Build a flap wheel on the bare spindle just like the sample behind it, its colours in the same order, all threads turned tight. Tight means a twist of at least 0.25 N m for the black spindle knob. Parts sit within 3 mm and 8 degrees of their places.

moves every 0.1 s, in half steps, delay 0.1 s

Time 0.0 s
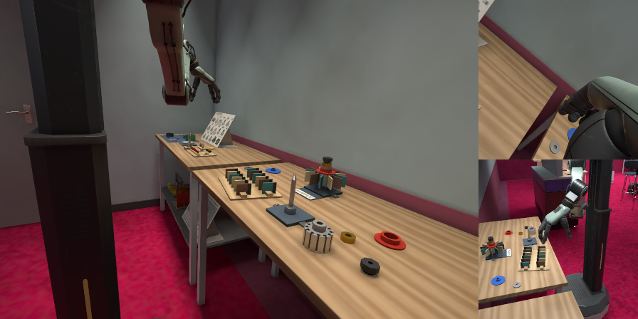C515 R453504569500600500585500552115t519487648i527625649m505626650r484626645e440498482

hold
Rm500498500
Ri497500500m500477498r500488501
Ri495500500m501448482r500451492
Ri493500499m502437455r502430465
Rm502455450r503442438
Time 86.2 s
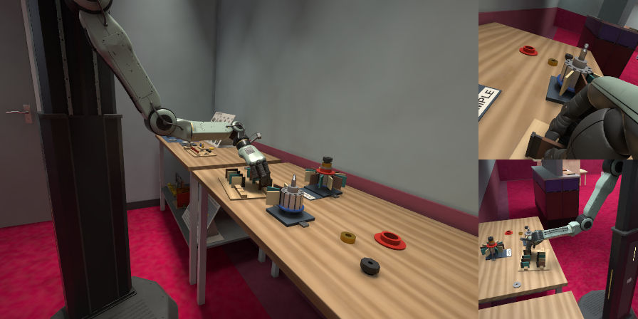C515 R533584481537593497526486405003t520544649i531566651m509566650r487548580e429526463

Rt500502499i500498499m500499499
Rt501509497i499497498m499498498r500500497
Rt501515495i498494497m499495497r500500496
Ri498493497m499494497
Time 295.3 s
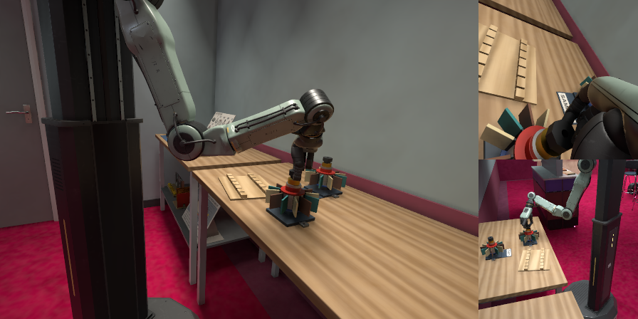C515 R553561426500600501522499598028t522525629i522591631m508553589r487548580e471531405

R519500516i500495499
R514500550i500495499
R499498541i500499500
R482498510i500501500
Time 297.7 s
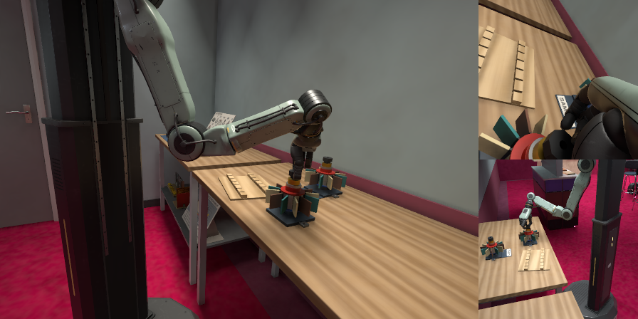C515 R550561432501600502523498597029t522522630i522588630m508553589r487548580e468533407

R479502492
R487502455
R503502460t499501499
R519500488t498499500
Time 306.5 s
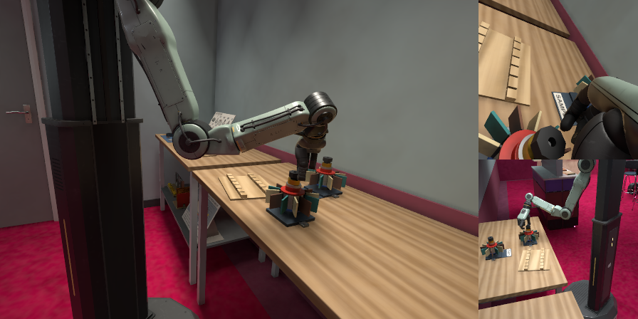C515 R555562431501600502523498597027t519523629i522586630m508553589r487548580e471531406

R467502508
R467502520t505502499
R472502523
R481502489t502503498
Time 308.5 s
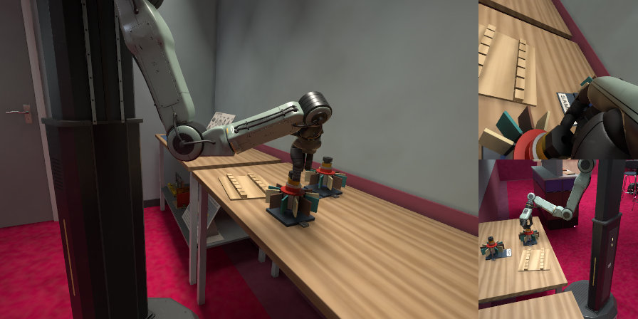C515 R552562429500600502523498597026t522525629i522587631m508553589r487548580e469532406

Rt501505500i501495500
Ri501495500
Rt500499500i500495500
Rt500502499i500497499
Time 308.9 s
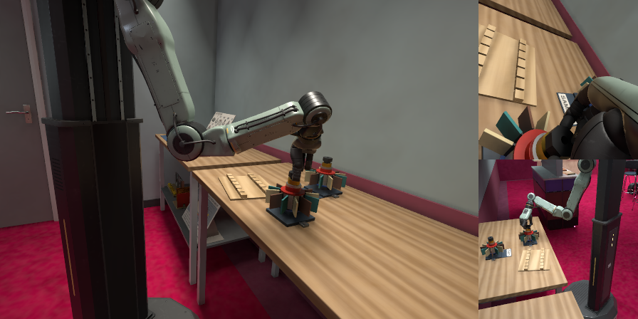C515 R552562429500600502523498597022t522527629i523583631m508553589r487548580e469532406

Rt501509497i502491496m500499497r500500497
Rt502516495i503486493m500499496r500500496
Rt502517494i503484493
R498498499500506500500t501518494i502483493m500500496r500500497
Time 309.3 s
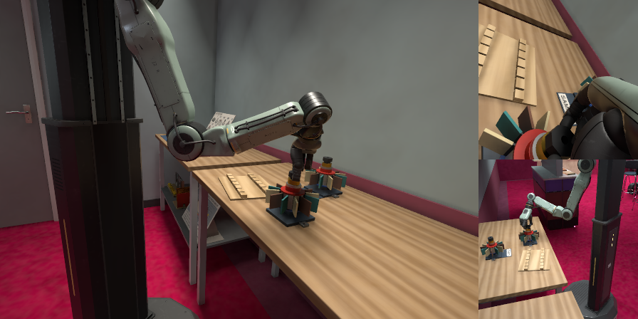C515 R552563429500600502523498597019t523529628i523581630m508552586r487549576e469532406

R498498499500538500500m500500496r500500497
R498498499500570500500m500500496r500500497
R498498499500582500500i503483493m500500496r500501497
R500498500500580500500t503517494m500500496r500501497
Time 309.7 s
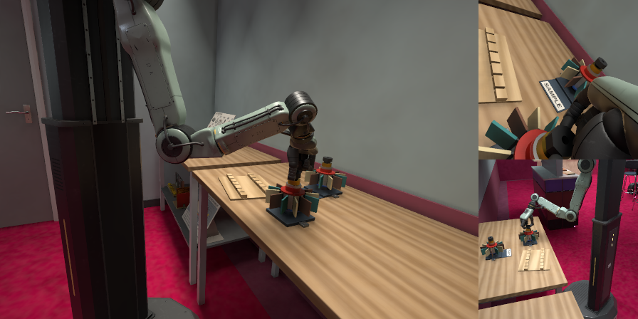C515 R551562429500600502563499578018t520530628i523582630m508552581r487549572e457536408

R501498498500574500500
R501498498500570500500m500501497r500501497
R500496500498568499500
R500496500498566499500
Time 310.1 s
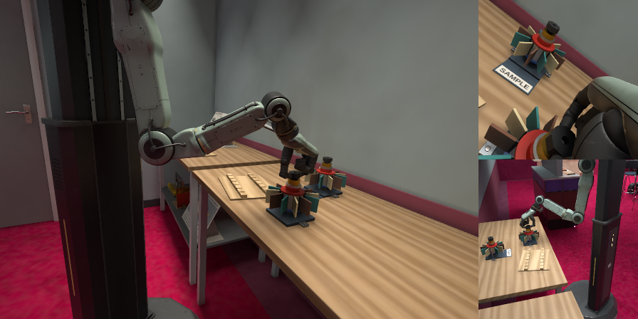C515 R551562429500600502594500534018t518530629i523581630m508553577r487550569e445538410

R501496498500566500500t506517494m500501499r500501499
R501496498500566500500
R501496498500566500500
R500500500500492500500t509517493i502484493
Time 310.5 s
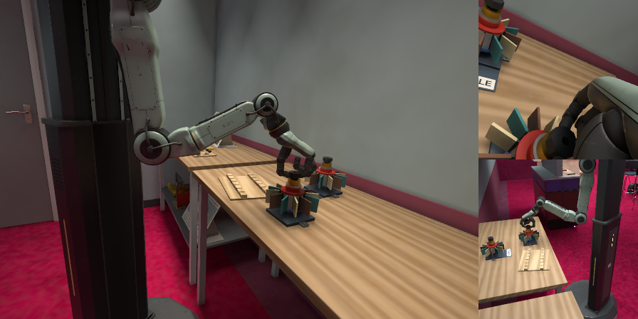C515 R551562429500600502599500485018t515530629i524581630m508554576r487551568e443538411

hold
hold
hold
hold
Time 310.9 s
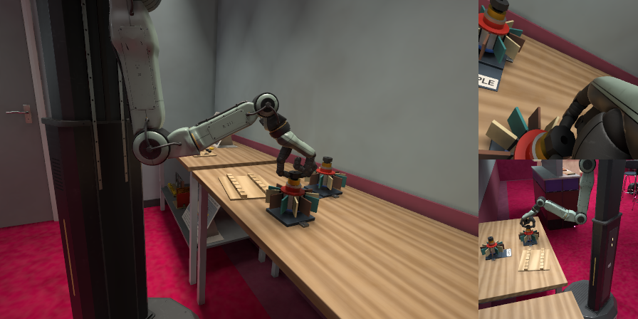C515 R551562429500600502600500502019t520530629i524581630m508554576r487551568e442538411

Rt505514495i502487495
Rt502505498i500495498
Rt500499500i500499500
Ri500499500
Ri501500500
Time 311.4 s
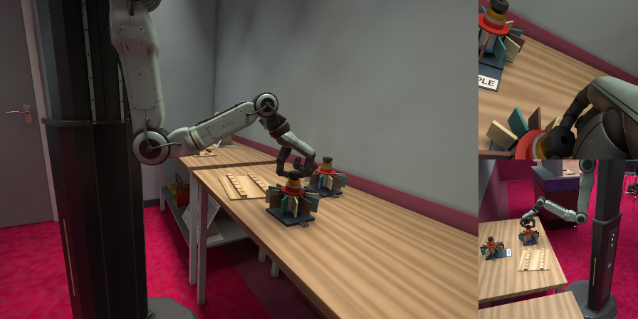C515 R551562429500600502600500501021t519528629i523583631m508554576r487551568e442538411

Rt501499500i500500499
Rt501497500i500502500
Rt502493501i499507499m500499503r500499503
Rt502493501i499508500m500498508r500499506
Rt502497499i499505500m500498509r500497508
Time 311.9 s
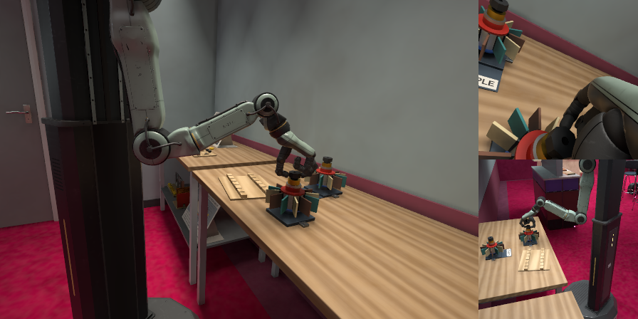C515 R551562429500600502600500501028t520523630i523588630m508553578r487551570e442538411

Rt501501498i499501500m500500508r500498507
Rm500501506r500499505
Rr500500503
Rr500500502
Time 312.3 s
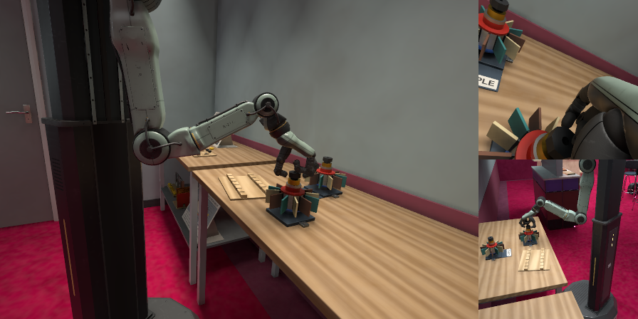C515 R551562429500600502600500501030t522522628i522590630m508553588r487548578e442538411

hold
Rt500501500i500498500m500500501
Rt501505500i501495500
hold
Ri500495500
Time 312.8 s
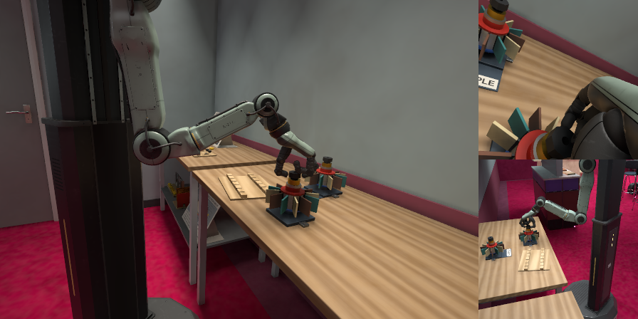C515 R551562429500600502600500501023t522527628i523586630m508553590r487548580e442538411

Rt500503500i500496500
Rt499498500i500496500
Rt500499500i500500501
Rt501505499i501495499m500500498r500500499
Rt501513497i502489496m500499496r500500496
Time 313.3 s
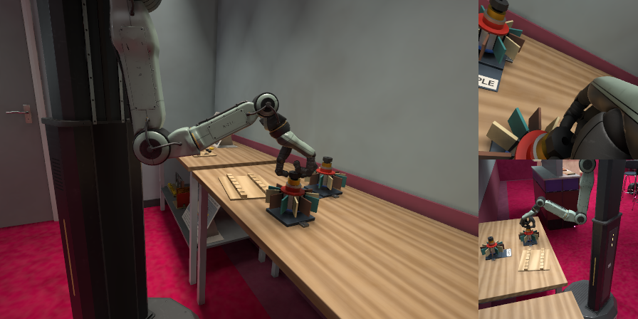C515 R551562429500600502600500501022t522527628i523583631m508553589r487548579e442538411

Rt501517495i503484493
R500500500500502500500m500500496r500500496
R500498500500526500500t502517495i503483493m500500496r500500497
R498496499500552500500m500500496r500500497
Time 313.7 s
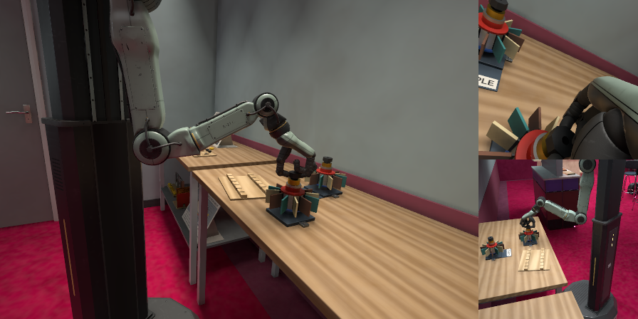C515 R551562429500600502600500493018t521530628i524582630m508552584r487548574e442538411

R499494497499564502500t503517494m500500496r500501497
R499494497499570502500t506517494m500500496r500501497
R499494495500552500500
R496492491500524500500m500500497r500501497
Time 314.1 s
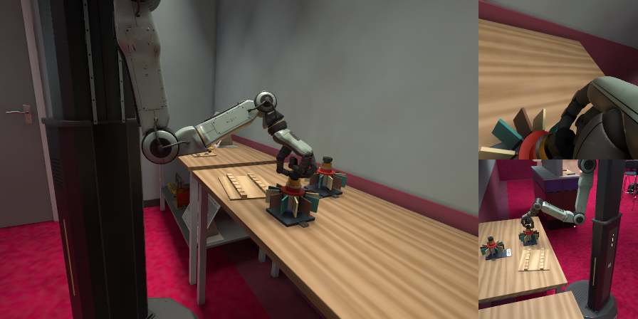C515 R551562430500600502587501451017t516530629i525581630m508552579r487549571e447537414

hold
Rt510517494m500501498r500501498
hold
Rt510517493m500501499r500502499
R498498496500500500500
